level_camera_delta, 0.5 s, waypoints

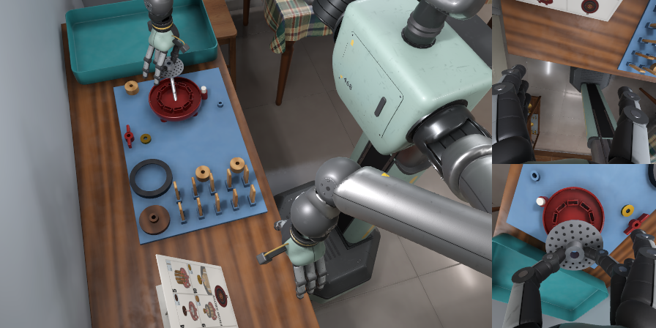R -204 959 908, -1 100 0, -58 -1 -81, 22, tips 0 -20 145, 23 83 143, 0 20 146, -23 83 143. L 136 837 254, 0 100 0, -40 0 92, 126, tips 0 76 145, 23 -74 147, 0 -74 147, -23 -74 147. Base. Camera 1183, 4 87 49, 100 -4 0

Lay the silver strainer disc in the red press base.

R506593498517496551485t500506498i500500500m500492498r500500500 L501500500500500500500 B500500500
